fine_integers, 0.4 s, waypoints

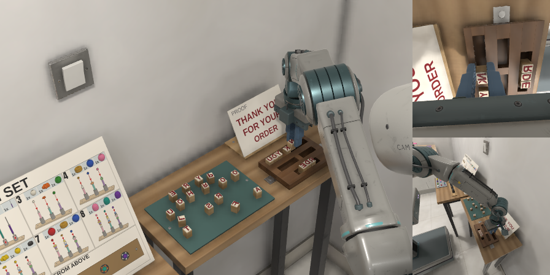R 605 -388 41, -1 0 -100, -100 2 1, 16. Base. Camera -171 533 1056, 59 -48 -64, -65 -76 -3
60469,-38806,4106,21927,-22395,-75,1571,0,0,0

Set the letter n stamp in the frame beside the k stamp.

60468,-38648,3107,21983,-22426,-82,0,20,0,9
